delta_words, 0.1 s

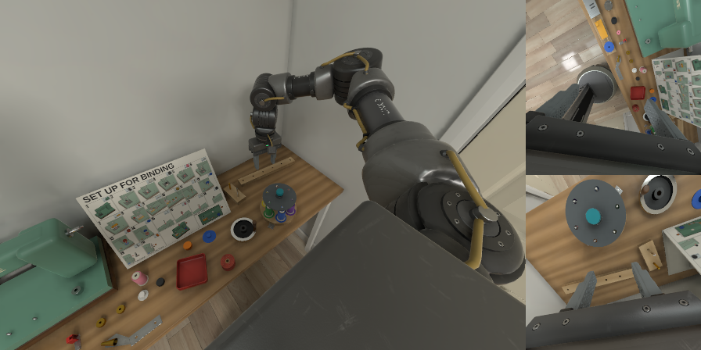R 8 532 560, 0 100 0, -89 0 -46, 60. L -425 268 1, 0 100 0, -1 0 100, 110. Base. Camera 750, 0 73 68, 100 0 0

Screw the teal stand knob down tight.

R right 39 up 17 away 18 tipaway 0 L right 1 B500500500
